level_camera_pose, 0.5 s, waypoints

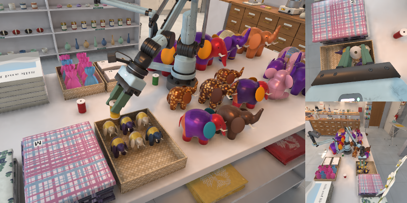R -101 408 545, -51 81 -29, -50 0 87, 31. Camera 565, 3 58 82, 100 -6 0
R475602386449581471450500587031

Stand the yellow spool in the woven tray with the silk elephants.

R487603360451581468445500583025
